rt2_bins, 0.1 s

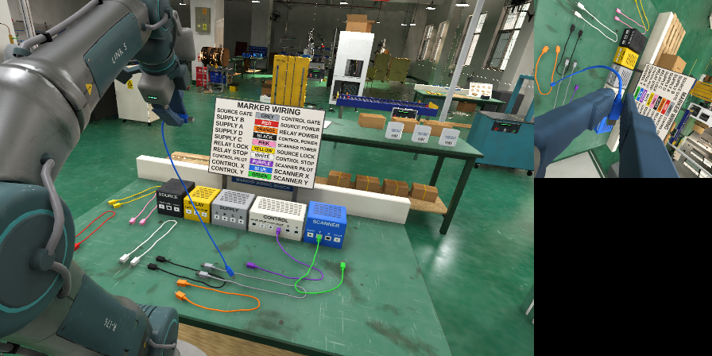R 325 -11 1321, 65 -2 -76, 75 -8 65, 13. Base. Camera -337 -197 1481, 91 -3 -41, 0 -100 8

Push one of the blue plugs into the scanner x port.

0 128 128 128 128 128 128 254 128 128 128
